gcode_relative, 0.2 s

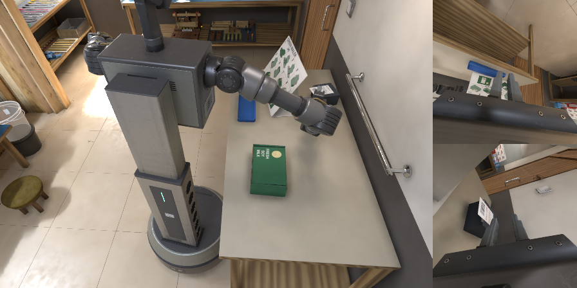R 519 -616 937, 100 -9 -4, 4 -6 100, 30. L 395 89 939, 33 -56 -76, 86 51 0, 12. Base. Camera -730 -453 1821, 64 21 -74, 27 -96 -5

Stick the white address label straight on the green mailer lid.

T1 G91 G1 X7.6 Y2.8 Z-15.3 A0.0 B0.0 C0.0 S42.0
